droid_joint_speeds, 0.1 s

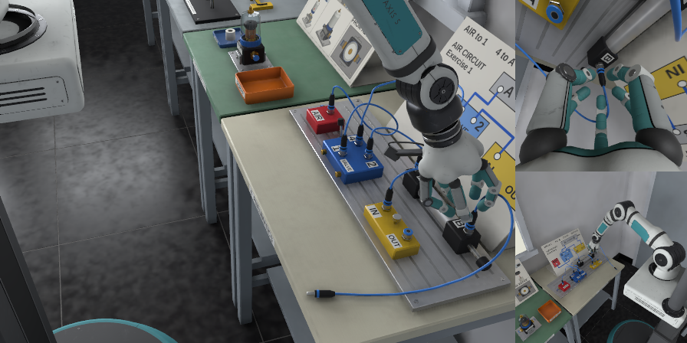R joints 15 66 78 -22 12 16, 751 -199 121, 39 -18 -90, 90 -14 42, 38, tips 0 -27 147, 26 -8 147, 16 22 146, -16 22 147, -26 -8 146. Torso joints 875. Base. Camera 206 -770 771, 22 74 -64, 96 -29 0

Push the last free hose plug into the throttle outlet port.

[-0.10, -0.52, 0.40, 0.14, 0.61, -0.18, 0.75, 0.000, 0.000, 0.000, 0.000, 0.000, 0.000, 0.000, 0.000, 0.000, 0.000, 0.000, 0.000, 0.000, 0.000, 0.000, -0.001, 0.000, 0.000, 0.00]
